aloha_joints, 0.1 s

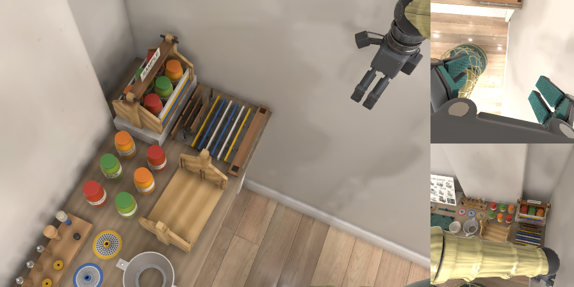R joints 165 -13 -48 136 24 -47 -53, 385 -472 1245, -3 -3 -100, -19 -98 3, 112. Torso joints 741. Camera 497 171 2003, 17 -40 -90, -89 -46 4
[2.886, -0.227, -0.844, 2.369, 0.420, -0.814, -0.922, 1.00, 0.741]

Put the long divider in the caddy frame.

[2.846, -0.208, -0.807, 2.293, 0.414, -0.826, -0.758, 1.00, 0.741]
